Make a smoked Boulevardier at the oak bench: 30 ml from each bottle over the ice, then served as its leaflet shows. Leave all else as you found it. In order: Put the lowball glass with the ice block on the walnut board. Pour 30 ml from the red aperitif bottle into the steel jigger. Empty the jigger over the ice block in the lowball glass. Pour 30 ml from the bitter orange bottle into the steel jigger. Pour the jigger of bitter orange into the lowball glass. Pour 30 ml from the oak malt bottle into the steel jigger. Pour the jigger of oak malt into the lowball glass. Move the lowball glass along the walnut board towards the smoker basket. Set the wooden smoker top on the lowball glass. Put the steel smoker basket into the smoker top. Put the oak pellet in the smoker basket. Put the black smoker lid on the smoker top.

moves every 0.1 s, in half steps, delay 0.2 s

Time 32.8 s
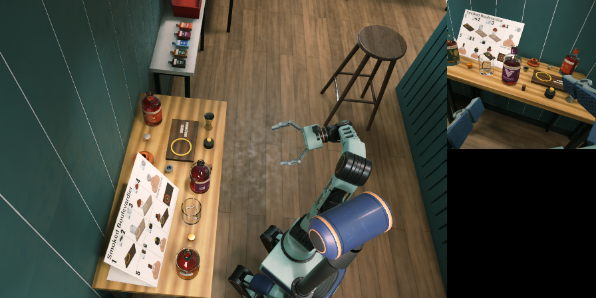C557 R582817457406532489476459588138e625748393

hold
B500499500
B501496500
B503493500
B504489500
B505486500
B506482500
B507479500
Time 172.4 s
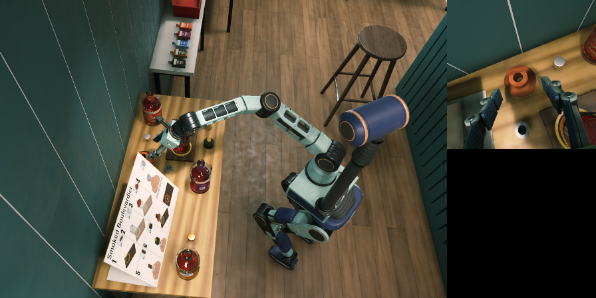C557 R452843466444582511519500598078e570798496

R486518502
hold
hold
hold
R495516502
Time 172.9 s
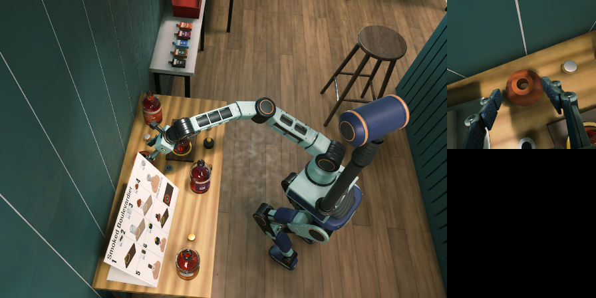C557 R446849466442581511518500598078e566803492

R487530504
R479542505
R479546505
R482540504
R486532502
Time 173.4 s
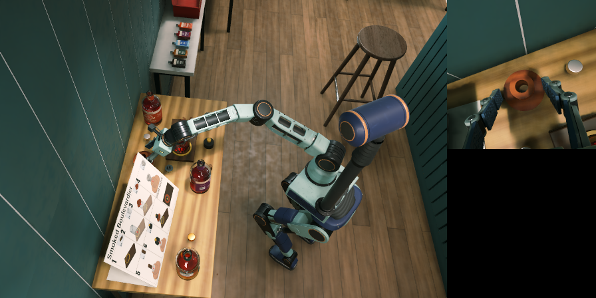C557 R443856466442581511518500598078e565807492

R491516500
hold
hold
R501500503499500502460
R500500500500500500460
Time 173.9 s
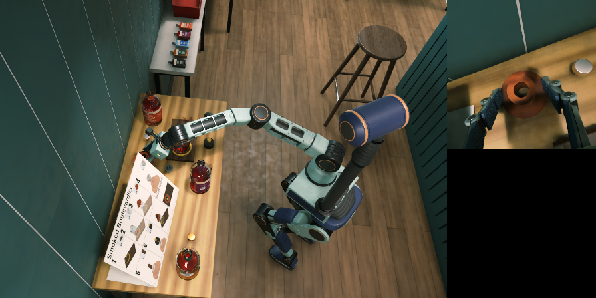C557 R441861467442581511518500598078e563811490

R500500500500500500460
R501500498500500500460
R501500503500500500460
R500500500500500500490
R500500500500500500490
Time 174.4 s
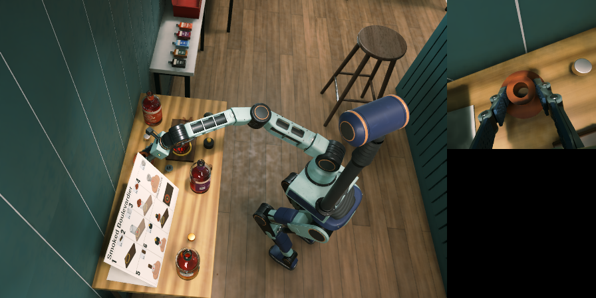C557 R441862467442581511518500598049e563811490

R500500500500500500490
hold
hold
hold
hold
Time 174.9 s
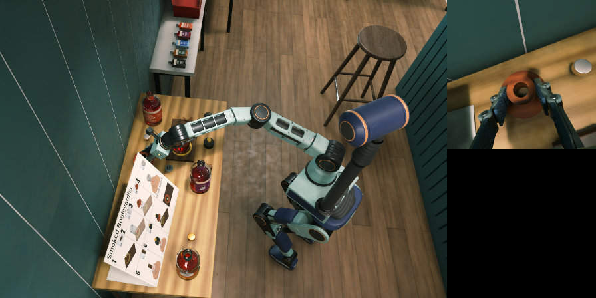C557 R441862467442581511518500598049e563811490

R501476498
R504450500e503486495
R517424502500502500500
R529410504500504500500
R546404506500504500500
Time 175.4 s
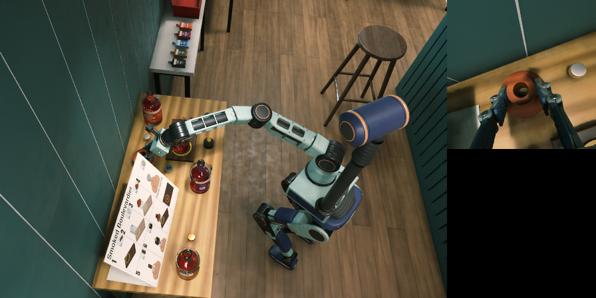C557 R441856467442581511518500598049e563809490

R558414509500506500500
R573428515500506500500
R588442518501506498500
R599462521499506497500e565456562
R605480524499504497500e569466567
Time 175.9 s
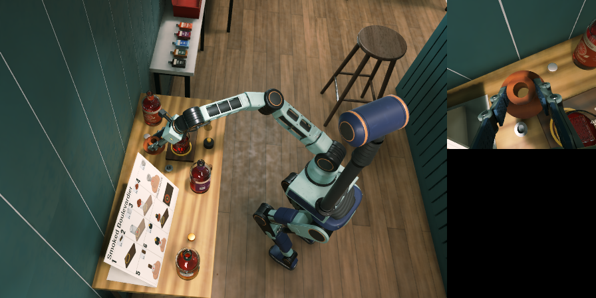C557 R457831469442580514523500597049e573794497

R604496526499504497500
R596504522499504497500
R577508517499504497500
R554510512
R529508506
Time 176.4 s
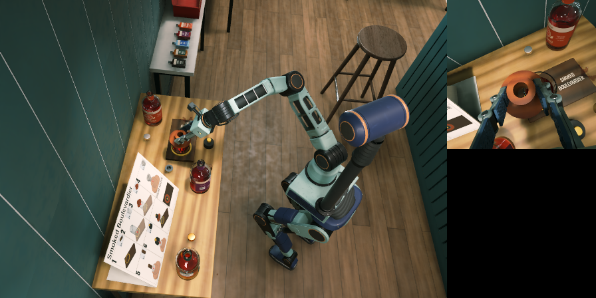C557 R482827475442580516527500596049e593784514

hold
R500500500501502498500
hold
R500500500
R497502501
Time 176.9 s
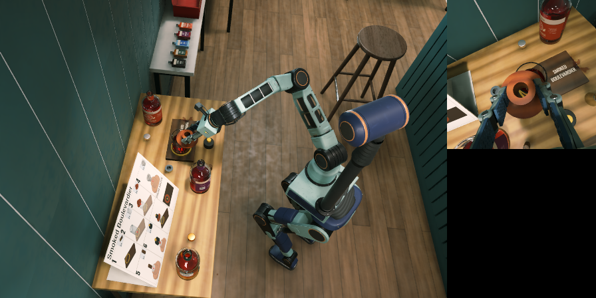C557 R490828476443581517528500596049e599782517

R491504509
R481504520
R473506527e487520507
R467508530
R470512528
